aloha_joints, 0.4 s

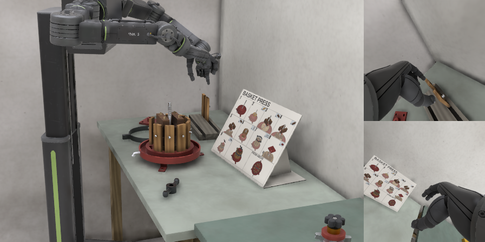R joints 84 90 -89 117 90 -33 4, 492 -329 450, 20 19 -96, 89 38 26, 59, tips 12 4 105, 20 75 105, 6 75 106, -9 34 55, -18 33 50. L joints 62 68 -94 90 42 -78 142, 463 503 226, 18 2 -98, 16 -99 0, 27, tips 13 -12 104, 12 -66 105, 6 -36 62, -8 -34 55, -18 -33 50. Torso joints 920. Base. Camera 605 -2062 847, -10 95 -31, 99 11 1
[1.078, 1.182, -1.646, 1.568, 0.733, -1.363, 2.476, 0.34, 0.013, -0.012, 0.104, 0.012, -0.066, 0.105, 0.006, -0.036, 0.062, -0.008, -0.034, 0.055, -0.018, -0.033, 0.050, 1.474, 1.562, -1.556, 2.034, 1.571, -0.584, 0.062, 0.73, 0.012, 0.004, 0.105, 0.020, 0.075, 0.105, 0.006, 0.075, 0.106, -0.009, 0.034, 0.055, -0.018, 0.033, 0.050, 0.920, 0.000, 0.000, 0.000]

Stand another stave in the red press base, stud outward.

[1.018, 1.042, -1.685, 1.357, 0.774, -1.328, 2.631, 0.34, 0.013, -0.012, 0.104, 0.012, -0.066, 0.105, 0.006, -0.036, 0.062, -0.009, -0.034, 0.055, -0.017, -0.033, 0.049, 1.474, 1.564, -1.556, 2.035, 1.572, -0.585, 0.062, 0.73, 0.012, 0.004, 0.105, 0.020, 0.075, 0.105, 0.006, 0.075, 0.106, -0.009, 0.034, 0.055, -0.018, 0.033, 0.049, 0.920, 0.000, 0.000, 0.000]
